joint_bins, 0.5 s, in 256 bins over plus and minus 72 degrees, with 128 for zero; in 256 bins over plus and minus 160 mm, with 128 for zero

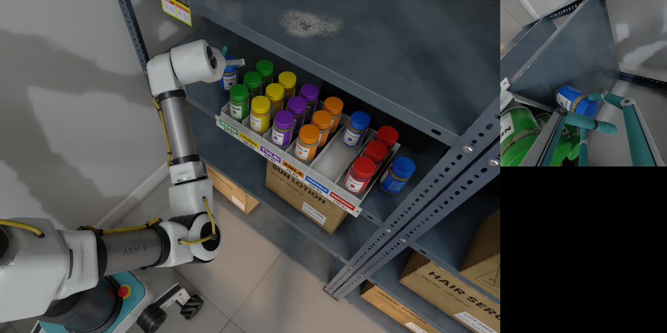R joints 41 15 -42 106 23 -77 36, 717 24 889, 62 37 -69, 71 11 69, 65, tips 0 54 154, 15 8 200, -40 23 199. Torso joints 316. Base. Camera 183 -520 1573, 40 33 -85, 63 -77 0

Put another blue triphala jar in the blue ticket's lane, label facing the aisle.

120 127 125 144 115 115 140 73 128 128 128 128 128 128 128 128 128 128 128 128 128
